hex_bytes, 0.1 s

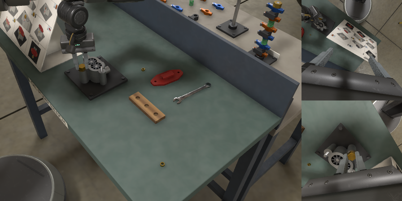R -232 716 867, 0 100 0, -98 0 -18, 22. L -438 356 1086, 0 100 0, -86 0 50, 110. Base. Camera 803, 2 72 70, 100 -2 0

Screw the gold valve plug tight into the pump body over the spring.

8008008007FE7FEAB7E39800800800800800800000800800800
